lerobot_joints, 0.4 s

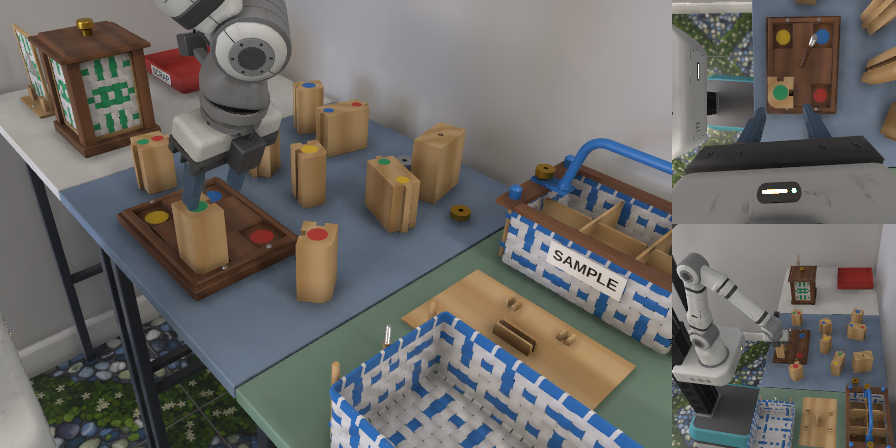R joints 9 7 127 27 56 55, 420 28 145, -6 39 -92, 99 15 0, 53. Torso joints 421. Base. Camera 164 -538 517, 50 65 -57, 80 -60 2
{"j1.pos": 9.0, "j2.pos": 7.3, "j3.pos": 127.4, "j4.pos": 27.3, "j5.pos": 55.8, "j6.pos": 54.7, "grip.pos": 49, "t1.pos": 421.2, "forward.pos": 0.0, "left.pos": 0.0, "turn_left.pos": 0.0}

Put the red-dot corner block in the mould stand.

{"j1.pos": -0.3, "j2.pos": 6.6, "j3.pos": 123.1, "j4.pos": -4.9, "j5.pos": 48.1, "j6.pos": 64.0, "grip.pos": 64, "t1.pos": 421.1, "forward.pos": 0.0, "left.pos": 0.0, "turn_left.pos": 0.0}
